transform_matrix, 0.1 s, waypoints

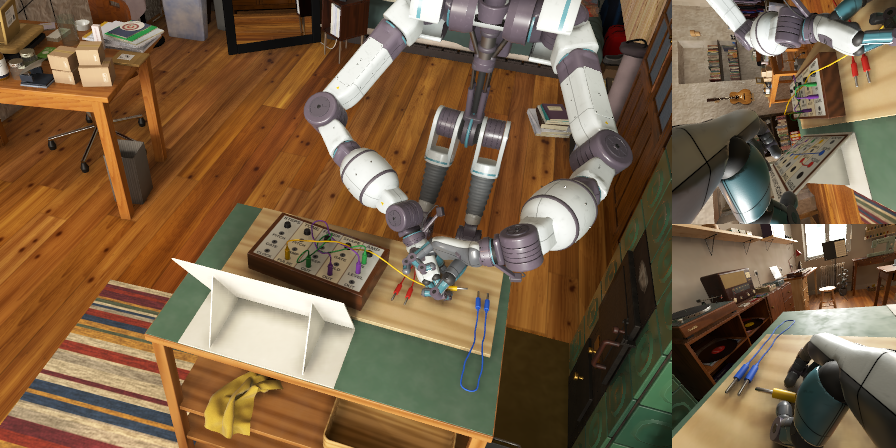R 666 125 812, -12 66 -74, 98 18 0, 12, tips 25 36 133, 26 81 135, 9 54 93. L 918 59 1061, 66 -53 -53, 63 78 0, 35, tips 23 -19 140, 23 -96 141, 9 -54 92. Base. Camera 1869 211 2044, -71 -26 -66, -38 92 4
right matrix: -0.136 0.984 -0.119 0.666 0.727 0.181 0.662 0.125 0.673 0.004 -0.740 0.812; gripper: 0.012; thumb: 0.025 0.036 0.133; index: 0.026 0.081 0.135; middle: 0.009 0.054 0.093
left matrix: -0.411 0.626 0.663 0.918 0.327 0.780 -0.534 0.059 -0.851 -0.002 -0.525 1.061; gripper: 0.035; thumb: 0.023 -0.019 0.140; index: 0.023 -0.096 0.141; middle: 0.009 -0.054 0.092
base: 0.000 0.000 0.000

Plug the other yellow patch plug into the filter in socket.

right matrix: -0.141 0.982 -0.122 0.665 0.727 0.186 0.661 0.127 0.672 0.004 -0.740 0.807; gripper: 0.011; thumb: 0.024 0.036 0.133; middle: 0.009 0.054 0.092
left matrix: -0.411 0.624 0.664 0.918 0.324 0.781 -0.533 0.058 -0.852 -0.004 -0.524 1.061; thumb: 0.023 -0.020 0.140; middle: 0.009 -0.054 0.091
